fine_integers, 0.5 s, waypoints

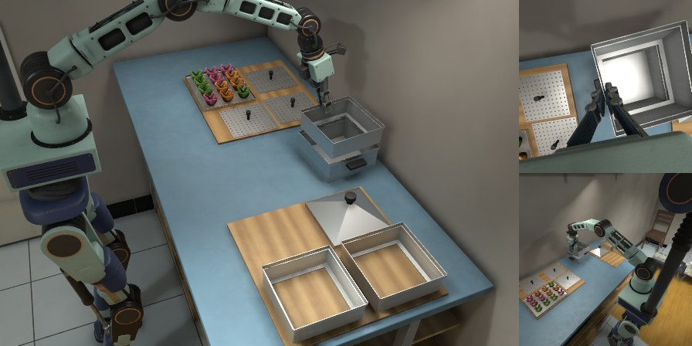R 773 -37 997, 28 -6 -96, 9 -99 9, 4. Base. Camera 118 -1148 1822, 28 71 -65, 93 -37 0
77302,-3674,99660,30322,1615,4215,440,0,0,0

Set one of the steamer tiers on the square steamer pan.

77230,-3539,99143,29939,1672,4223,18,-6,6,0
